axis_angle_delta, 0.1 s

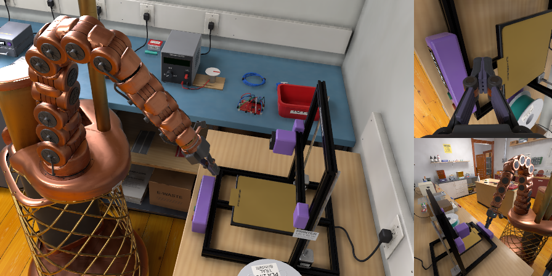R 413 358 990, 35 48 -80, 65 49 58, 0. Camera 1045 -212 1873, -58 48 -66, 59 81 7

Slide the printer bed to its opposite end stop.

position: 1.0 1.7 -1.7; rotation: -0.50 -0.83 0.24 6.2; gripper: 0.0
